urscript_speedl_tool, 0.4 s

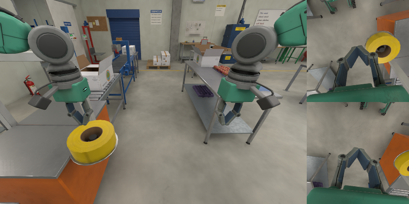R 221 245 291, 0 100 0, -100 0 1, 0. L -218 245 291, 0 100 0, -100 0 1, 0. Base. Head 0 31. Camera 1430, 0 52 86, 100 0 0

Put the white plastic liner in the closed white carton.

speedl(in_tool([0.000, 0.001, 0.000, 0.00, 0.00, 0.00]), a=5) # right
rq_move(255) # right
speedl(in_tool([0.000, 0.001, 0.000, 0.00, 0.00, 0.00]), a=5) # left
rq_move(255) # left
set_base([0.253, 0.002, 0.006])
set_head([0.00, 0.00])
